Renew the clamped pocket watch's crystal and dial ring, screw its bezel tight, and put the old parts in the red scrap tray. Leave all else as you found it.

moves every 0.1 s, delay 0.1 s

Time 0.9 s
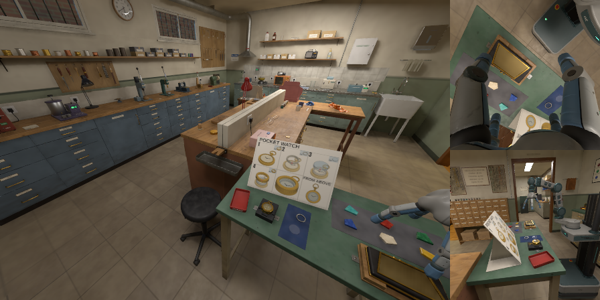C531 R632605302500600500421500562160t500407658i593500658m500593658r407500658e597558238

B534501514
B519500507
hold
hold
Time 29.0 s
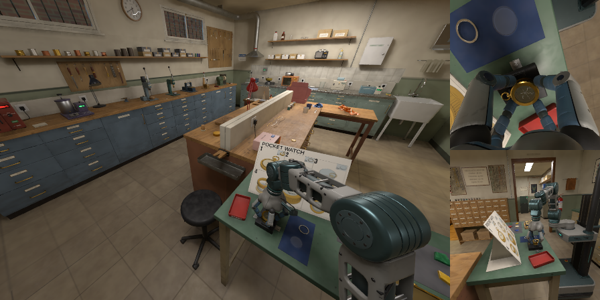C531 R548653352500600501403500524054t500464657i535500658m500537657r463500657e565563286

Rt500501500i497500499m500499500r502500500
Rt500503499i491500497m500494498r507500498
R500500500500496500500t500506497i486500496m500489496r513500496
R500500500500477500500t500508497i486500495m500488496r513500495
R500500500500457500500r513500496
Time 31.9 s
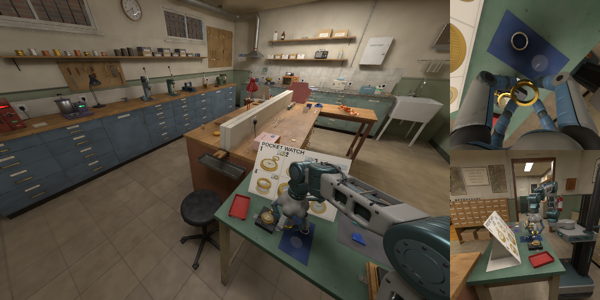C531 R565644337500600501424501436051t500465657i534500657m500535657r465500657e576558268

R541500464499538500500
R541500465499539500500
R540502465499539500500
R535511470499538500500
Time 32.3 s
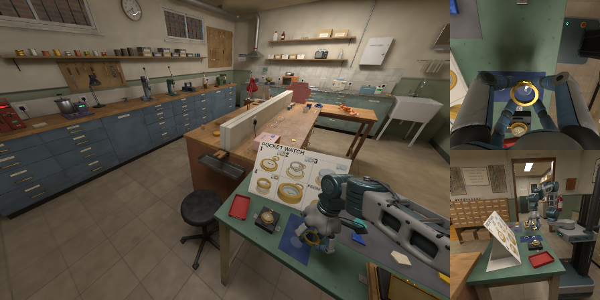C531 R583644322500600501401500489051t500465657i534500657m500535657r465500657e584557253

R527521477499538500500
R516529486499538500500
R507530494500538500500
R501526498500538499500
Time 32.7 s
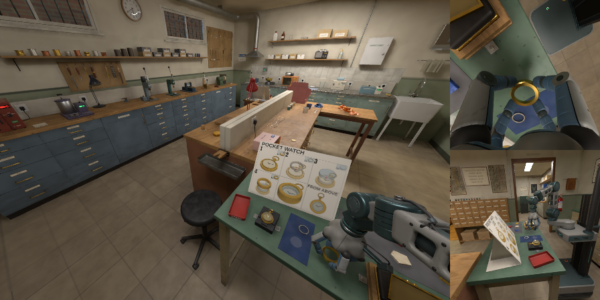C531 R595652312500600500411500546051t500465657i534500657m500535657r465500657e586557247

R500521500500537499500
R500515500500531500500
R500509500500522500500
R500504500500511500500
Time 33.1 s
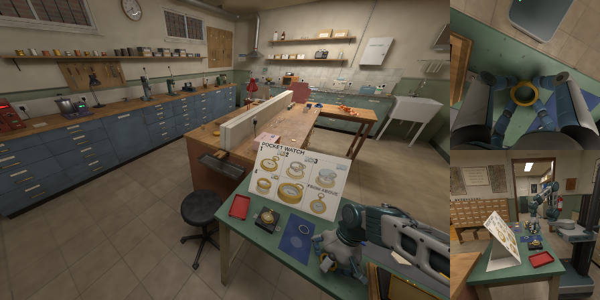C531 R595662311500600500447500585051t500465657i534500657m500535657r465500657e585557252

R500504500500503500500
hold
hold
R500501500t500503499i493500498m500494498r506500498
R500499500t500499500i500500501m500499500r501500500
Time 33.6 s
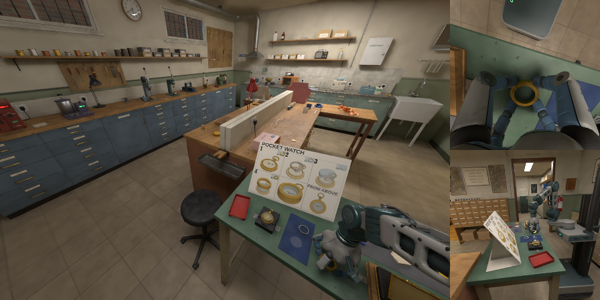C531 R595662311500600500456500590051t500465657i534500657m500535657r465500657e585557253

Rt500498500i502500500m500502500r498500500
R500499500t500496500i504500500m500504500r496500500
Rt500496500i504500499m500504500r496500500
R500499500i504500500
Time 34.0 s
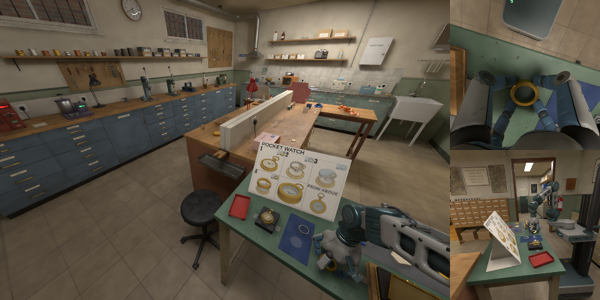C531 R595662311500600500456500590056t500463657i536500657m500537657r462500657e585557252

R500494500i503500500m500503500r498500500
R500488500t500499500i503500500
R500479500r499500500
R498471502t500499500r499500500
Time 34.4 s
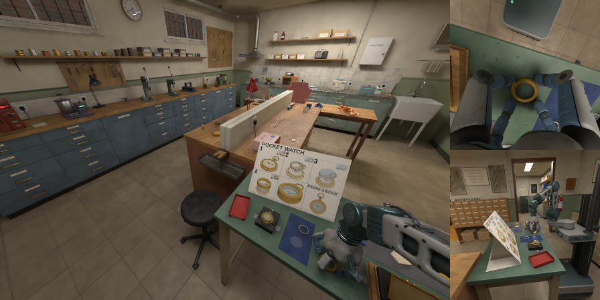C531 R595659311500600500455500589062t500459657i540500657m500541657r459500657e584557250

R489467509m500501500
R479468518
R468479528
R461492534500499500500t500499500
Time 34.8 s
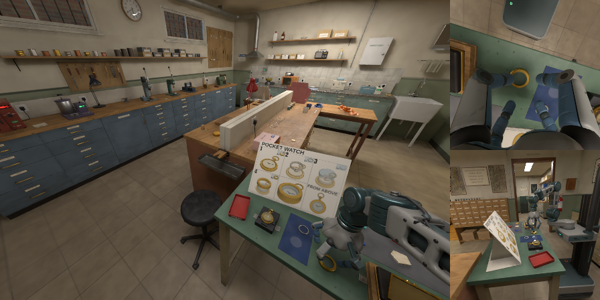C531 R591646315500600500455500590064t500459657i542500657m500542657r458500657e582557247

R458499537t500502500i496500499m500495499r505500499
R458500537i498500500m500498500r502500500
R459500536i496500500m500496500r504500500
R459500536500499501500t500499501i501500501m500501501r499500501
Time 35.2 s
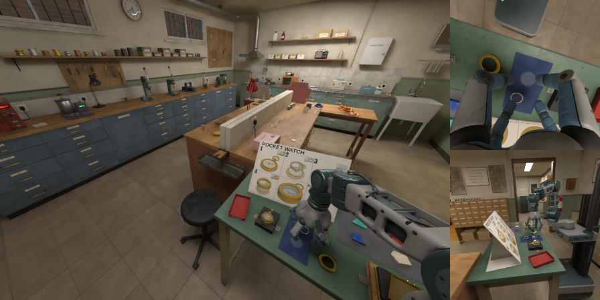C531 R573644330501600500455500589061t500460657i540500657m500539657r461500657e576557262

R460501535t500502499i496500499m500496499r504500499
R463502532t500501500i501500500m500501500r499500500
R468506527501499500500
R475511522i502500501
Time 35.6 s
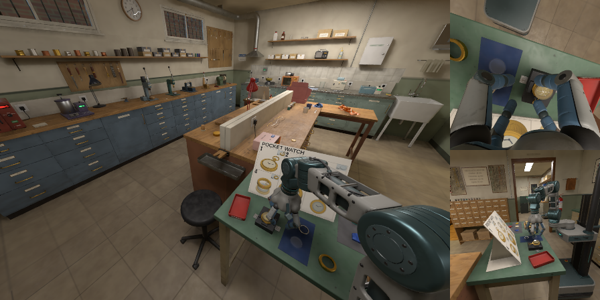C531 R556644345500600499454501589058t500461657i538500657m500538657r463500657e568559277

R485517514
R493519507
R498515502
R500510500
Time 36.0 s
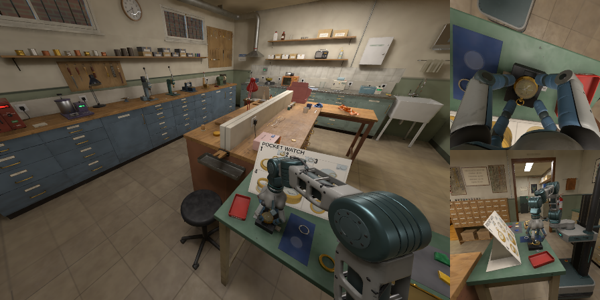C531 R549651352500600499453501588059t500461657i540500657m500539657r461500657e563562286

hold
R501501499
hold
hold
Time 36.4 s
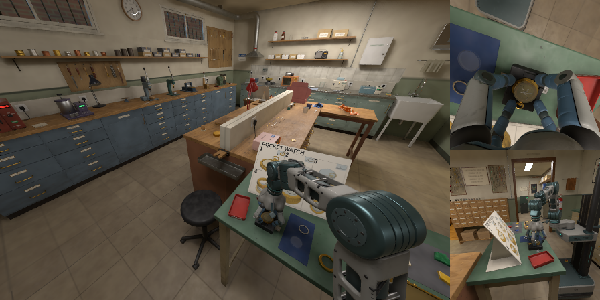C531 R548653352500600500453500588060t500461657i540500658m500539657r461500657e563562286

Rt500504500i495500500m500496500r504500500
hold
Rt500504500i495500500m500496500r504500500
Rt500504500i495500500m500496500r504500500
Rt500504500i495500500m500496500r504500500
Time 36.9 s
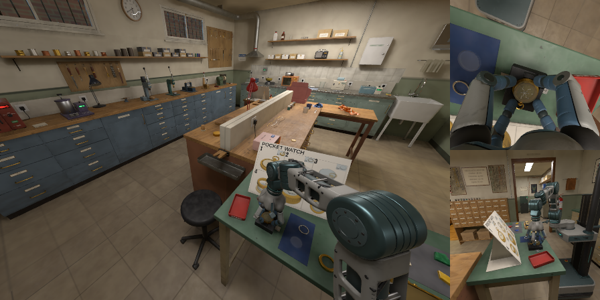C531 R549653352500600500453500588052t500465657i535500657m500536657r464500657e563562286

Rt500504500i495500500m500496500r504500500
Rt500504500i495500500m500496500r504500500
Rt500501500i499500500m500501500r499500500
Rt500502499i495500498m500496499r504500499
Rt500503499i493500497m500494498r506500498
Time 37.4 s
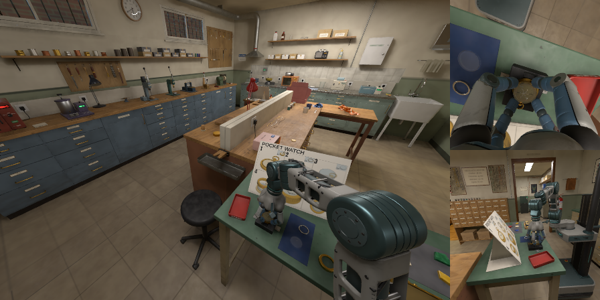C531 R549653352500600500453500588044t500469657i531500658m500533657r468500658e563562286

hold
R500500500
hold
hold
R500497500
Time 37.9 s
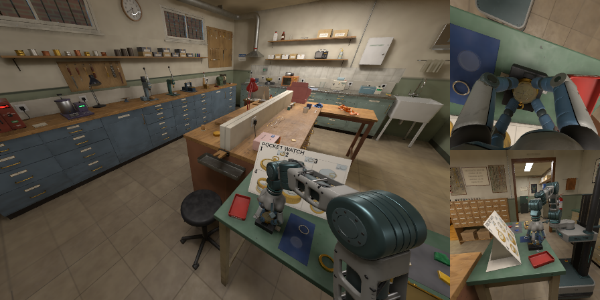C531 R548653352500600500453500588043t500470657i530500657m500532657r468500657e563562286

R500495500
R500492500
R499489500
R495484504
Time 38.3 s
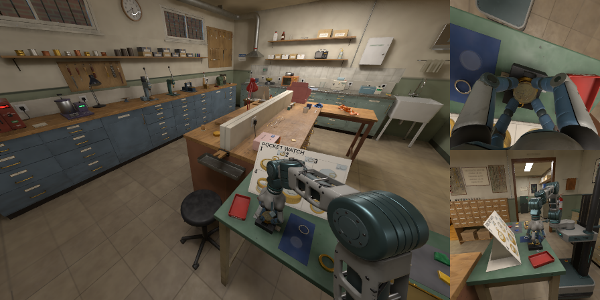C531 R548651352500600500453500588043t500470657i530500657m500532657r468500657e563562286

R489481511
R479486521
R470493529500501500500
R464498534
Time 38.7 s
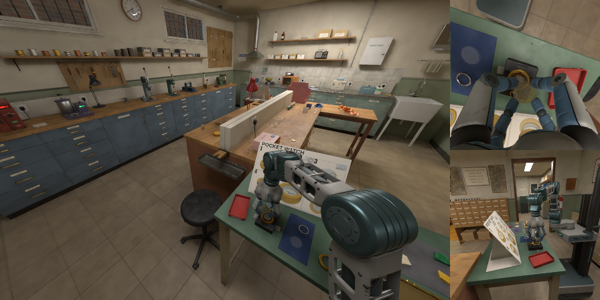C531 R543644357500600500453500588043t500470657i530500657m500532657r468500657e560563289

R462500535
R463503535
R467507532501501500500
R476514523
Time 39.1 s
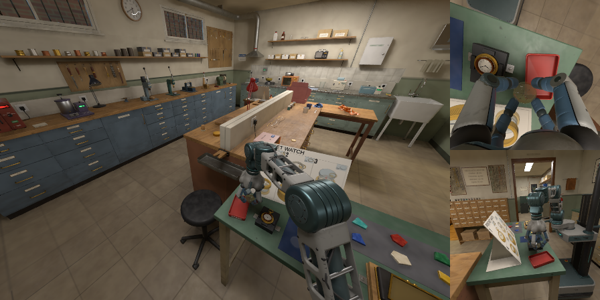C531 R528644372500600499454501589043t500470657i530500657m500532657r468500657e548572303

R486520513501501500500
R494518506
R498512502
R500506500
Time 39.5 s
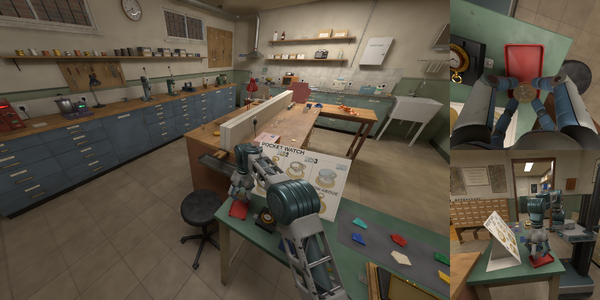C531 R520651379500600500456501590043t500470657i530500657m500532657r468500657e541578310

hold
hold
hold
R501504498
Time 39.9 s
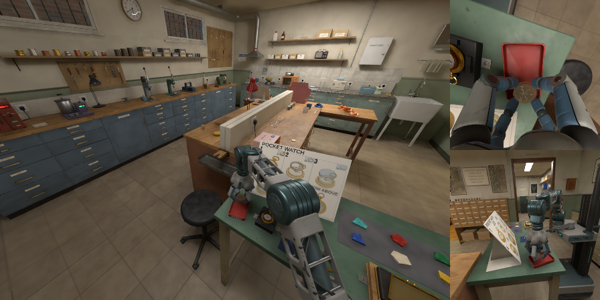C531 R520653379500600500456500590043t500470657i530500657m500532657r468500657e542579310

R502509497500501500500
R502515498
R502518499
R501515499
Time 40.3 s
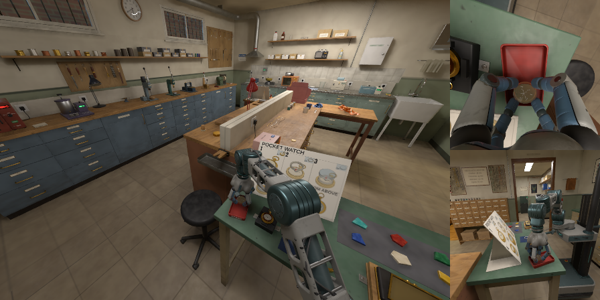C531 R521658378500600500456500590043t500470657i530500657m500532657r468500657e542579310

R500509499
Rt500503499i495500499m499495499r506500498
R500501500t500502499i496500499m499496499r505500498
R501500500500501500500t500501500i499500500m500499500r502500500
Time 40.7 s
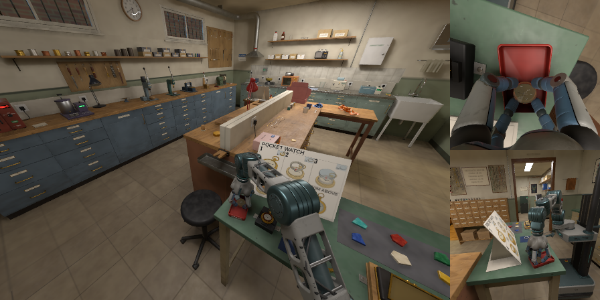C531 R521661378500600500456500590043t500470657i530500657m500532657r468500657e542579311

Rt500499500i501500500m500501500r499500500
R500501500500500500500t500497500i503500500m500503500r496500500
Rt500496500i504500500m500503500
Ri503500500
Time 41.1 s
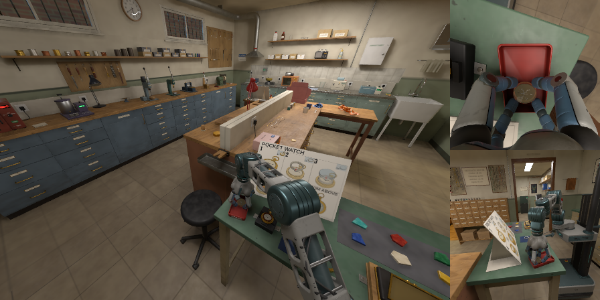C531 R521661378500600500457500590047t500468657i531500657m500533657r466500657e542579311

Ri503500500m500502500r498500500
R500500500m500502500
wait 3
Rr501500500
Rt500499500
hold
hold
R500495500
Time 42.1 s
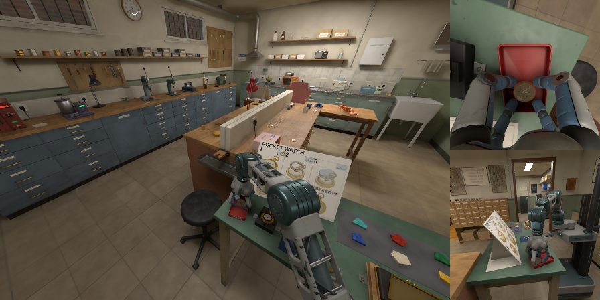C531 R521661378500600500457500590052t500465657i534500657m500536657r465500657e542579311

R500489500
R501479500i501500500m500499500
R503472498t500499500i502500500m500501500r498500500
R511467490
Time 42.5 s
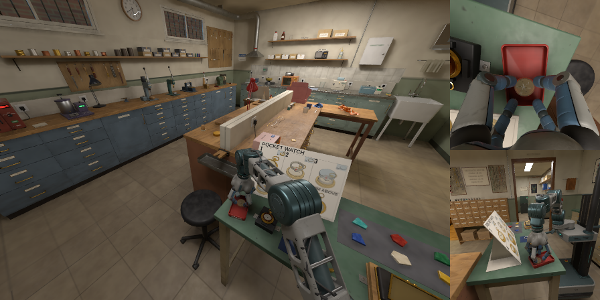C531 R521655378500600500457500590052t500465657i535500657m500536657r465500657e542578310

R521468480t500499500
R531479470i501500500
R537492465
R538499464
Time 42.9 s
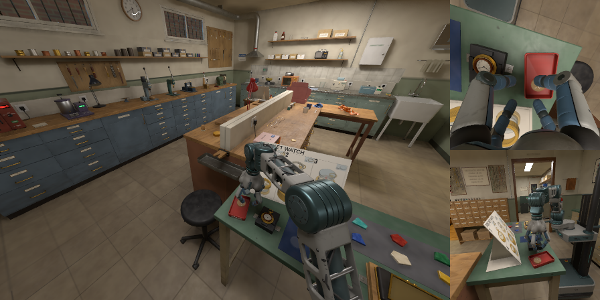C531 R531644368500600501457499590055t500464657i537500657m500537657r463500657e549570301

R536502466
R530507471
R523513478
R514517487
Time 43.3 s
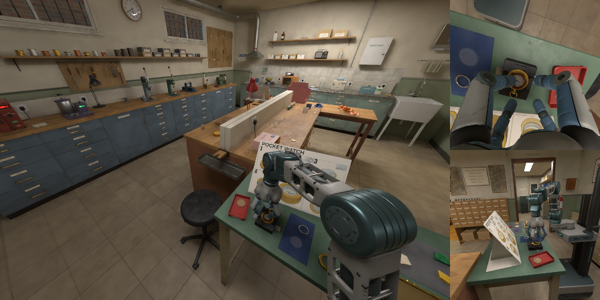C531 R546646355500600501457499590055t500463657i537500657m500537657r463500657e560562287

R506519494
R502515498
R501510499
R500505500
